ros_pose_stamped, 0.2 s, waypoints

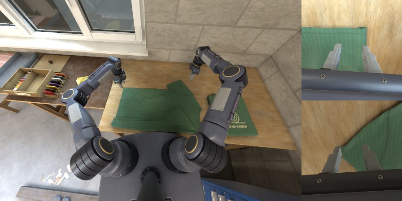R 640 -364 892, 0 0 -100, -98 22 0, 40. L 598 206 861, 0 0 -100, 98 -22 0, 39. Base. Head -2 61. Camera 41 -3 1583, 48 -2 -88, -4 -100 0
right_pose: {position: {x: 0.6402, y: -0.3643, z: 0.8916}, orientation: {x: 0.625, y: -0.781, z: -0.001, w: 0.000}}
right_gripper: {position: 0.0400}
left_pose: {position: {x: 0.5978, y: 0.2057, z: 0.8613}, orientation: {x: -0.780, y: -0.626, z: 0.000, w: 0.001}}
left_gripper: {position: 0.0392}
base: {forward: 0.0000, left: 0.0000, turn_left: 0.000}
head: {pan: -0.042, tilt: 1.064}

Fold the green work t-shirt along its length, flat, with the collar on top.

right_pose: {position: {x: 0.6397, y: -0.3649, z: 0.8918}, orientation: {x: 0.624, y: -0.781, z: 0.000, w: 0.001}}
left_pose: {position: {x: 0.5976, y: 0.2052, z: 0.8617}, orientation: {x: -0.780, y: -0.626, z: 0.000, w: 0.001}}
base: {forward: 0.0031, left: 0.0168, turn_left: 0.072}
head: {pan: -0.044, tilt: 1.063}
